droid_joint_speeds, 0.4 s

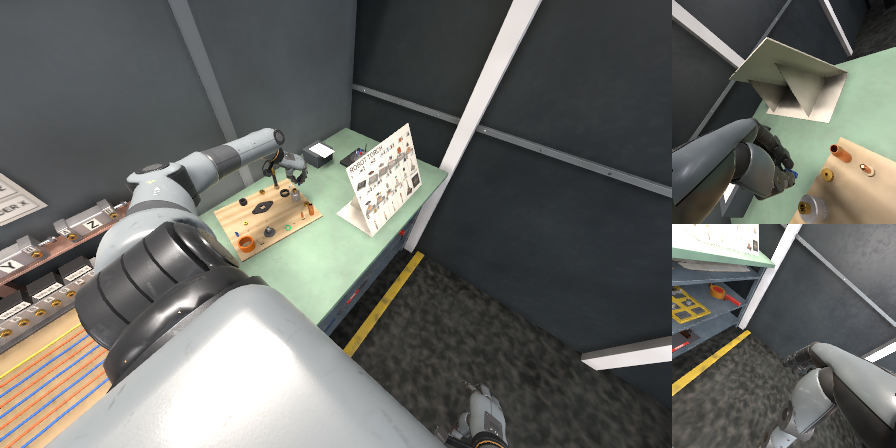R joints -47 17 -28 123 -22 -39 30, 290 -197 835, 1 1 -100, 100 0 1, 96, tips 17 -13 122, 29 106 123, 6 107 125, -18 107 121. L joints 13 72 -20 67 104 -46 -60, 536 609 955, 11 14 -98, -86 50 -2, 0, tips 17 -38 124, 24 -56 124, 6 -53 124, -13 -41 60. Torso joints 796. Base. Head 40 52. Camera 102 49 1544, 48 40 -78, 64 -77 0

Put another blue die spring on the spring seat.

[-0.02, 0.00, 0.00, 0.01, -0.01, 0.02, 0.00, 0.00, 0.000, 0.000, 0.000, 0.000, 0.000, 0.000, 0.000, 0.000, 0.000, 0.000, 0.000, 0.000, -0.04, 0.03, 0.02, 0.04, 0.02, 0.02, 0.01, 1.00, 0.000, 0.000, 0.000, 0.000, 0.000, 0.000, 0.000, 0.000, 0.000, 0.000, 0.000, 0.000, 0.000, 0.182, 0.000, 0.000, 0.00, 0.00]
